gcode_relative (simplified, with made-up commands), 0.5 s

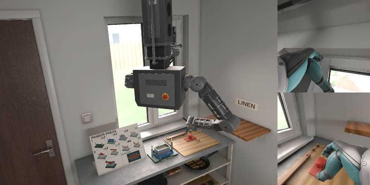R 369 -135 135, 27 41 -87, 88 -48 5, 63, tips 15 8 124, 24 86 126, 6 85 125, -10 40 66. L 463 116 970, 85 52 13, 36 -36 -86, 96, tips 15 12 123, 21 -106 124, 4 -106 125, -13 -107 122. Base. Camera -1213 -425 982, 86 42 -28, 42 -90 -7

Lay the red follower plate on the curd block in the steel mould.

T1 G91 G1 X32.3 Y-21.8 Z-37.8 A3.8 B0.6 C-9.3 S62.6
